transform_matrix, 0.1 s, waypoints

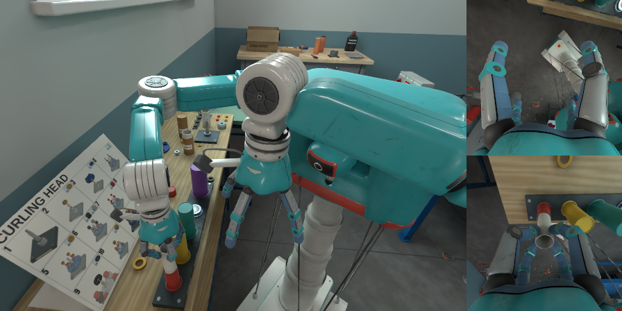R 503 -208 168, -1 0 -100, -98 19 1, 24, tips 0 -17 123, 18 0 123, 0 20 124, -19 0 123. L 418 -23 356, 0 0 -100, -1 -100 0, 126, tips 0 73 123, 73 0 123, 0 -73 123, -73 0 123. Base. Camera 661 117 663, -64 -52 -57, -64 77 2
right matrix: -0.191 -0.982 -0.010 0.503 -0.982 0.191 -0.002 -0.208 0.004 0.009 -1.000 0.168; gripper: 0.024; thumb: 0.000 -0.017 0.123; index: 0.018 0.000 0.123; middle: 0.000 0.020 0.124; ring: -0.019 0.000 0.123
left matrix: 1.000 -0.005 -0.002 0.418 -0.005 -1.000 0.001 -0.023 -0.002 -0.001 -1.000 0.356; gripper: 0.126; thumb: 0.000 0.073 0.123; index: 0.073 0.000 0.123; middle: 0.000 -0.073 0.123; ring: -0.073 0.000 0.123
base: 0.000 0.000 0.000

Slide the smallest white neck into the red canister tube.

right matrix: -0.198 -0.980 -0.004 0.503 -0.980 0.198 0.001 -0.208 0.000 0.004 -1.000 0.165; gripper: 0.009; thumb: 0.000 -0.010 0.120; index: 0.009 0.000 0.119; middle: -0.001 0.008 0.119; ring: -0.009 0.000 0.119
left matrix: 1.000 0.000 -0.001 0.417 0.000 -1.000 0.000 -0.023 -0.001 0.000 -1.000 0.356
